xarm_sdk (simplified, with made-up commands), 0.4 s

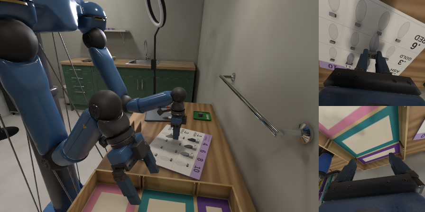R 462 -316 189, 44 -12 -89, 26 97 -1, 94. L 529 107 68, 1 0 -100, 11 99 1, 25. Base. Camera 539 -617 540, -13 91 -39, 99 15 2
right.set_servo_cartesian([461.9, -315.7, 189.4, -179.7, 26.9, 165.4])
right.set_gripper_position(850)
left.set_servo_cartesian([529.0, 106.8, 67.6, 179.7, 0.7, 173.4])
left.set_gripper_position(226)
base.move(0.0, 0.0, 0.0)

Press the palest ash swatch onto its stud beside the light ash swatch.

right.set_servo_cartesian([462.0, -315.9, 189.2, -179.7, 26.9, 165.4])
left.set_servo_cartesian([572.4, 0.0, 61.7, 180.2, 0.1, 166.5])
left.set_gripper_position(105)
base.move(0.0, -0.1, 0.0)
